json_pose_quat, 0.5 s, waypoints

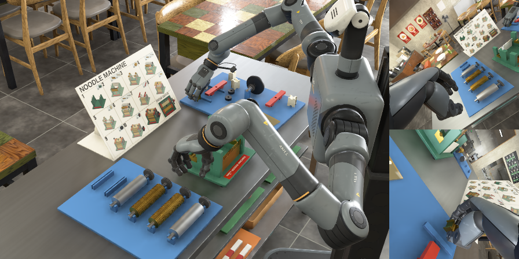R 542 -467 42, 29 -16 -94, 48 88 0, 19, tips 17 28 123, 25 64 124, 6 64 124, -14 60 121. L 470 360 343, -1 0 -100, -87 50 1, 30, tips 17 -24 123, 26 -70 124, 6 -70 124, -15 -70 121. Base. Camera 376 1322 1172, 8 -80 -59, -100 -10 0
{"right": {"position": [0.542, -0.467, 0.042], "rotation": [0.164, 0.245, 0.955, -0.043], "gripper": 0.019, "thumb": [0.017, 0.028, 0.123], "index": [0.025, 0.064, 0.124], "middle": [0.006, 0.064, 0.124], "ring": [-0.014, 0.060, 0.121]}, "left": {"position": [0.470, 0.360, 0.343], "rotation": [0.004, 0.499, -0.866, -0.004], "gripper": 0.030, "thumb": [0.017, -0.024, 0.123], "index": [0.026, -0.070, 0.124], "middle": [0.006, -0.070, 0.124], "ring": [-0.015, -0.070, 0.121]}, "base": [0.000, 0.000, 0.000]}

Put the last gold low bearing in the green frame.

{"right": {"position": [0.567, -0.414, 0.112], "rotation": [0.165, 0.245, 0.954, -0.044], "gripper": 0.004, "thumb": [0.018, 0.038, 0.121], "index": [0.025, 0.057, 0.123], "middle": [0.006, 0.061, 0.124], "ring": [-0.014, 0.058, 0.121]}, "left": {"position": [0.468, 0.360, 0.344], "rotation": [0.004, 0.499, -0.866, -0.003], "index": [0.025, -0.070, 0.124], "ring": [-0.014, -0.070, 0.121]}}
